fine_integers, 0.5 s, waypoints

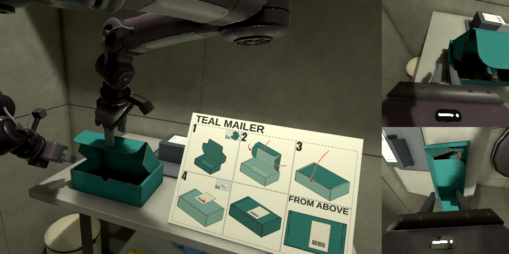R 505 -47 195, 36 26 -90, -93 0 -37, 50. L 487 111 95, 80 -4 -60, -1 -100 6, 16. Base. Camera -56 -432 454, 91 28 -32, 31 -95 7
50484,-4659,19496,-19537,18494,-1163,4976,48728,11143,9482,27620,215,13779,1615,0,0,0

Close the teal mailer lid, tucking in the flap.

50449,-4455,19506,-19546,18488,-1181,4983,54739,15522,11611,27850,-199,9074,15,-5,7,3
